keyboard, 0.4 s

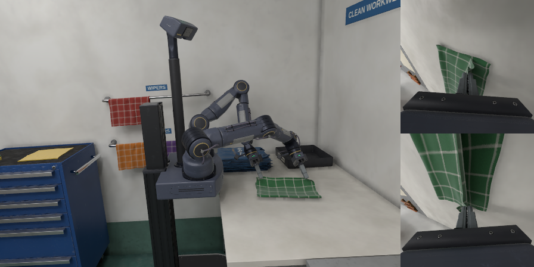R 522 568 1323, 24 81 -54, 15 51 84, 1. L 291 568 1360, 24 81 -54, 15 52 84, 2. Base. Camera 1420, -1 22 98, 100 7 0

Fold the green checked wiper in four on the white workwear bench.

R> f2 w2 L> f2 w1 x1
